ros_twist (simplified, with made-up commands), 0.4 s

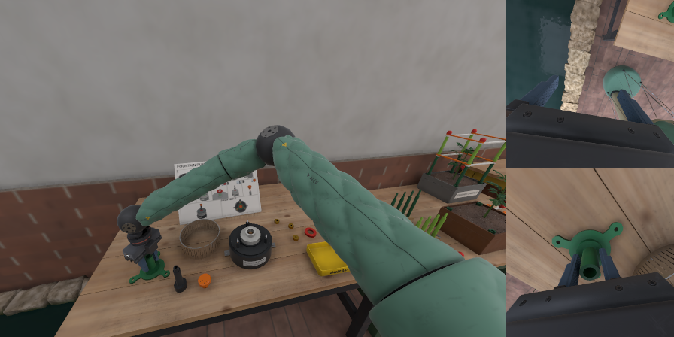R 656 260 37, 0 0 -100, 86 -50 -1, 35. L 387 578 342, 0 0 -100, 0 -100 0, 110. Base. Camera 149 -12 641, 88 -20 -44, -21 -98 1

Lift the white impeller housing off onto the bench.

right_twist: {linear: {x: 0.002, y: 0.000, z: 0.019}, angular: {x: 0.00, y: 0.00, z: 0.00}}
right_gripper: {position: 0.046}
left_twist: {linear: {x: 0.001, y: 0.000, z: 0.000}, angular: {x: 0.00, y: 0.00, z: 0.00}}
left_gripper: {position: 0.110}
cmd_vel: {linear: {x: 0.000, y: 0.000}, angular: {z: 0.000}}
